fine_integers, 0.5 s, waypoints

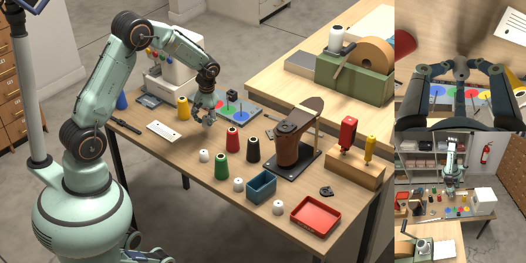R 456 -71 879, 0 9 -100, 26 96 9, 29, tips 0 -21 146, 20 11 146, -20 12 146. Base. Camera -588 -1104 2025, 54 56 -63, 68 -73 -7
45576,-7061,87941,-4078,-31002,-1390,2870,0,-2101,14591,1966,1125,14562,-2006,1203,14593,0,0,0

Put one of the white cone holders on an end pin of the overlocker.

59346,7197,93174,-4082,-31083,-1547,1423,0,-698,13976,201,137,13676,-219,175,13693,-9,0,-1
